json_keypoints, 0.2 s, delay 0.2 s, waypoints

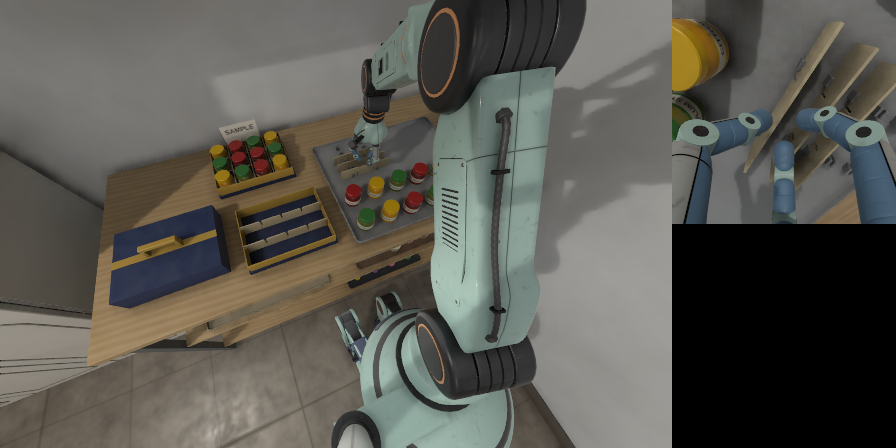R 500 -118 892, 0 0 -100, 100 -1 0, 24, tips 0 -20 146, 17 10 147, -17 10 146. Base. Camera 36 185 1433, 44 -19 -88, -39 -92 0
{"arm": {"points": [500.3, -117.8, 1011.9, 478.0, -117.4, 891.9, 522.0, -117.9, 891.8], "thumb": [0.0, -19.6, 146.4], "index": [17.4, 10.4, 146.9], "middle": [-17.4, 10.2, 146.5]}, "base": [0.0, 0.0, 0.000]}

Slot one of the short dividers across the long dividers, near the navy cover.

{"arm": {"points": [500.1, -117.3, 985.0, 485.6, -117.0, 865.0, 514.0, -117.4, 864.9], "thumb": [0.0, -12.5, 146.3], "index": [8.9, 5.3, 146.9], "middle": [-10.6, 5.8, 146.5]}, "base": [-0.3, -0.1, 0.000]}
